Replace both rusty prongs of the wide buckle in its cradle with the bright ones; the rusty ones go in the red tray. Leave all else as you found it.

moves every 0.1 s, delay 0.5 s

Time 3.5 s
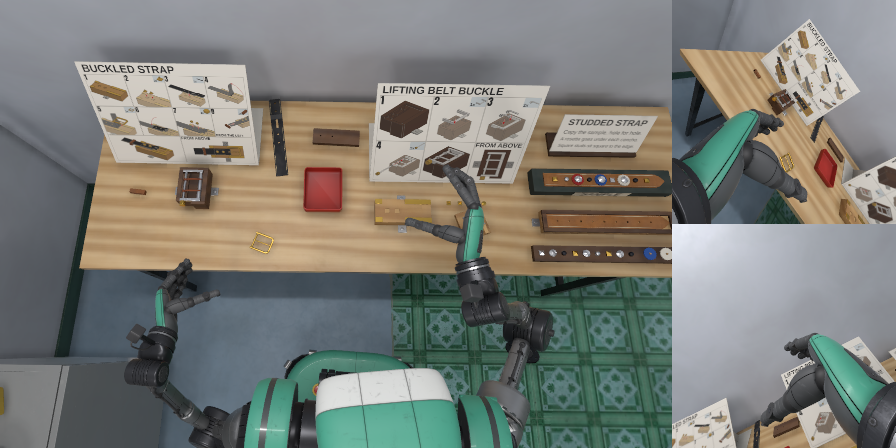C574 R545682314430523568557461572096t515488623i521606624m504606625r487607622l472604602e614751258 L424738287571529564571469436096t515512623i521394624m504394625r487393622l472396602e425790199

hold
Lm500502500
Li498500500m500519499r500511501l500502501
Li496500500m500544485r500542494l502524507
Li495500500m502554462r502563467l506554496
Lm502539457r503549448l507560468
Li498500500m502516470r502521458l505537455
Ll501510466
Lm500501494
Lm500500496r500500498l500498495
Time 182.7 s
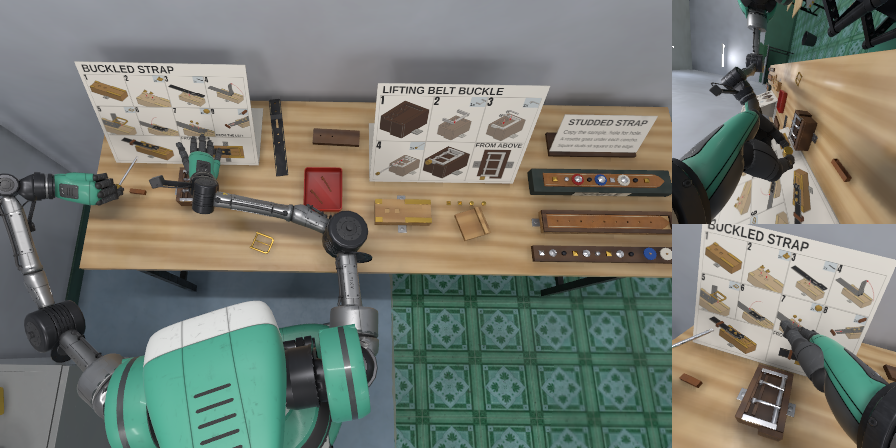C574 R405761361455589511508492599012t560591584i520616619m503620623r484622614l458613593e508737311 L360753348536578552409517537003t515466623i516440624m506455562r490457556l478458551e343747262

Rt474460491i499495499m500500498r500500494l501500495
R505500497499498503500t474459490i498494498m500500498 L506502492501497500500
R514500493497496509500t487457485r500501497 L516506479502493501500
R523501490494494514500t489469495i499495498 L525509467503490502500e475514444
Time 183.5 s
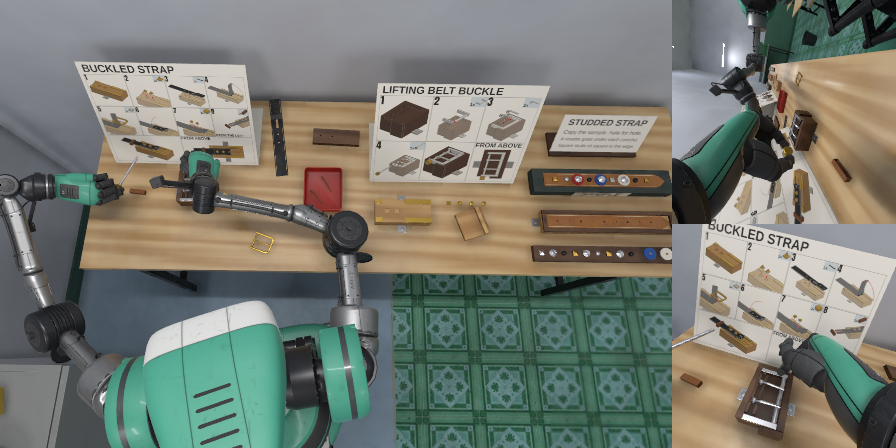C574 R407761360451587508506494600000t531557583i517547624m506543574r490540566l478538560e512739310 L362755345532577554407516532003t515466623i516440624m506455562r490457556l478458551e339750255

R518509493494493515500t494488501i495514504 L529510467502491501500e492421450
R516509494495494514500t494488502i494515505 L528510472501492501500e502418467
R515510494494493514500t497495499i496507502 L525513479501493501500
R516512493493493515500t497499499i497504501 L525517487501495500500
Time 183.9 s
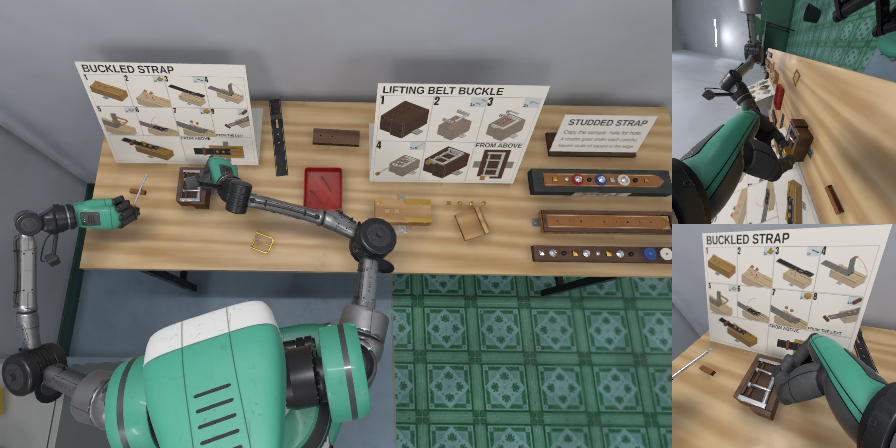C574 R417762355432573494496504600000t531554582i520532617m506543574r490540566l478538560e531747306 L374759329519576562402512516003t515466623i516440624m506455562r490457556l478458551e330746228

R513509496495495512500t498500498i497504501 L525521494501497500500
R506505498498497507500t498500499i497502500 L525522499
Rt499501499 L518517501e497517511
R499499500500500500500t499501499 Le499511507
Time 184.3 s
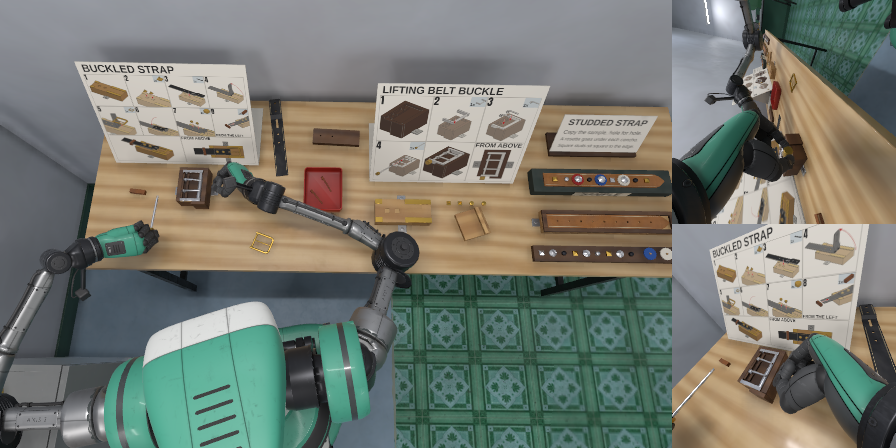C574 R423764352420558484486509599000t526543584i518546621m506543574r490540566l478538560e542753299 L384763319510575565401509505003t515466623i516440624m506455562r490457556l478458551e329718213

Rt499501499
R500499499 L500498500
hold
hold
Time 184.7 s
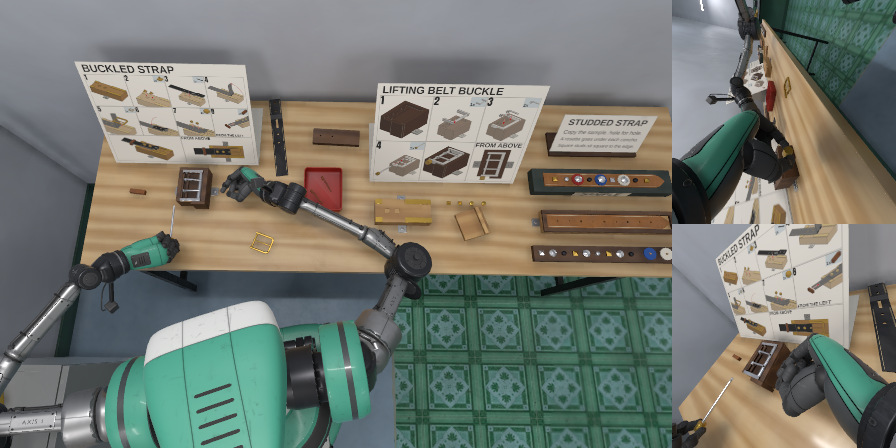C574 R427767350414545475478512597000t523543582i517550622m506543574r490540566l478538560e547756296 L394772317507575566400509501003t515466623i516440624m506455562r490457556l478458551e328722216

hold
L501501503500501500500
L501502506e499538504
L500502507e501553503
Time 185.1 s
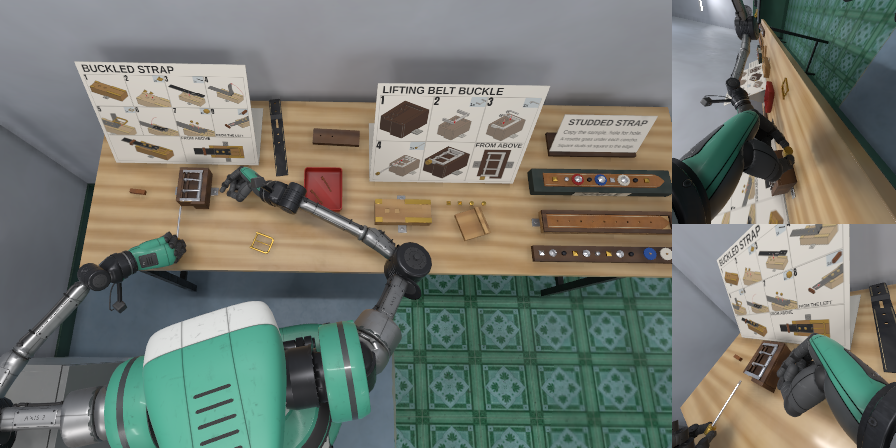C574 R426767350414546475478512597000t522544581i517550622m506543574r490540566l478538560e547756296 L395773317508575566400509502003t515466623i516440624m506455562r490457556l478458551e328723216

L500502507499500500500e505554506
L499502505e505536505
Le503514504
Rt499500500
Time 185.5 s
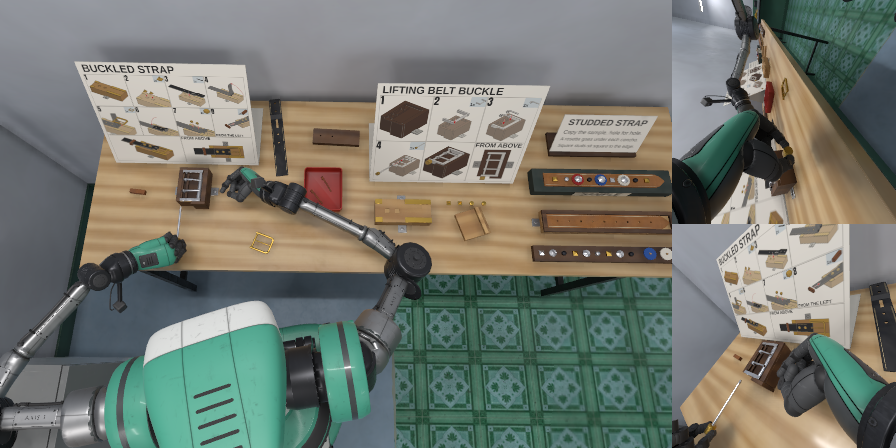C574 R427767350414546475479512597000t522544581i517550622m506543574r490540566l478538560e547756296 L396773318508575566400509502003t515466623i516440624m506455562r490457556l478458551e328730217

hold
R500500500
hold
hold
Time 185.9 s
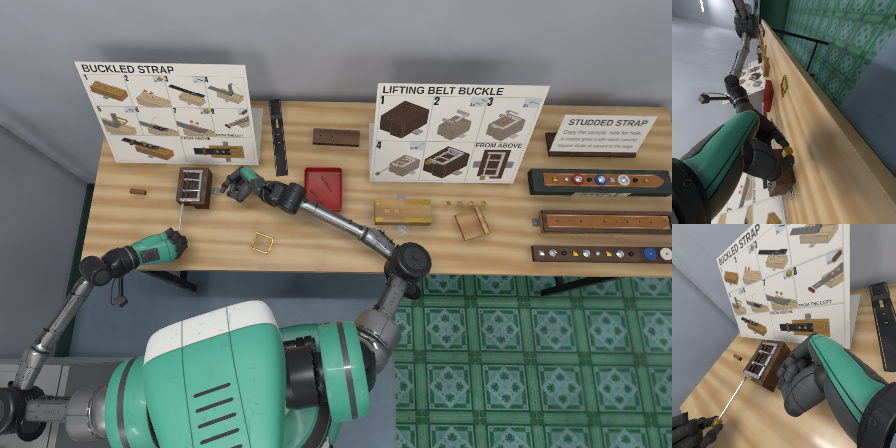C574 R426767350415546475479512597000t522544581i517550622m506543574r490540566l478538560e547756296 L395774320508575565400509502003t515466623i516440624m506455562r490457556l478458551e329745218

hold
L501499499501500500500
L501498499502501500500
hold
hold
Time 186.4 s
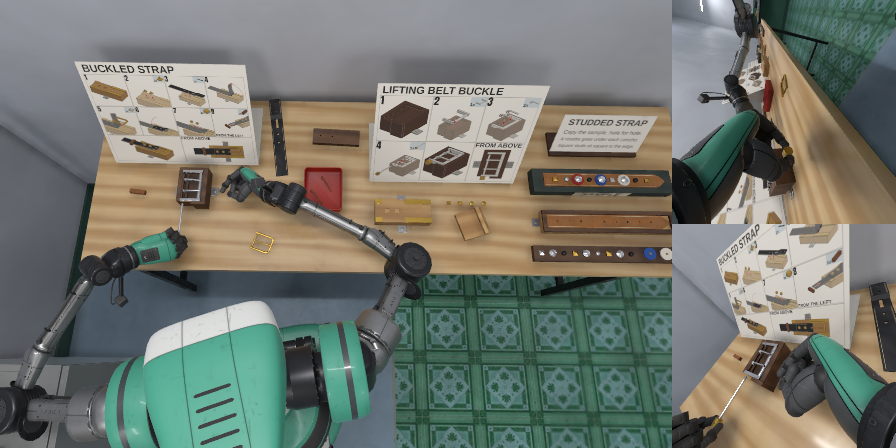C574 R426767350415546475479512597000t521544581i517550622m506543574r490540566l478538560e547756296 L396774320508575565400509502003t515466623i516440624m506455562r490457556l478458551e329745218

hold
hold
hold
L500500501
L499500502
